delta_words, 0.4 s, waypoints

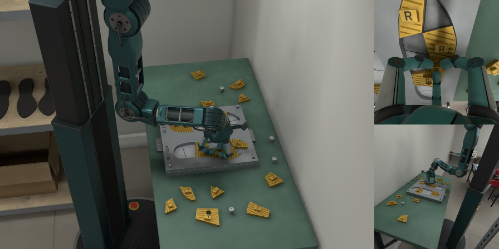R 106 1306 1191, 1 100 0, -38 0 -93, 16, tips 0 -16 136, 14 8 136, -14 8 136. Base. Camera 1339, 0 70 71, 100 0 0

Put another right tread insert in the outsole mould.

R down 2 open 4t500498500i502501500m498501500 B500500500
